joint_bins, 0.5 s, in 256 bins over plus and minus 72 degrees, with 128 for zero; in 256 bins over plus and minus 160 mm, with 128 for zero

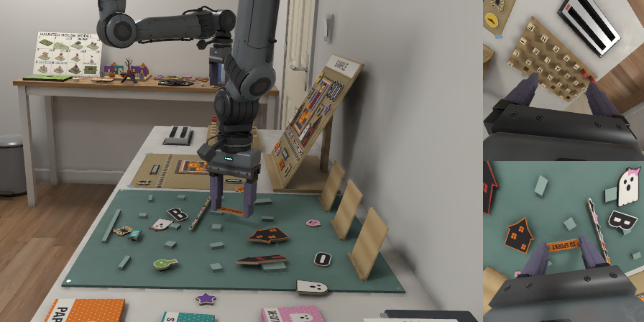R joints -9 73 -71 105 -12 -32 57, 87 -403 847, 0 0 -100, -55 83 0, 61. L joints 0 0 2 101 0 -101 -2, 430 259 993, 0 0 -100, 0 100 0, 94. Torso joints 739. Base. Camera -387 -1173 1214, 52 81 -29, 85 -53 4

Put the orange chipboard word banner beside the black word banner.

125 117 131 139 127 107 149 152 128 128 128 128 128 128 128 255 128 128 128 128
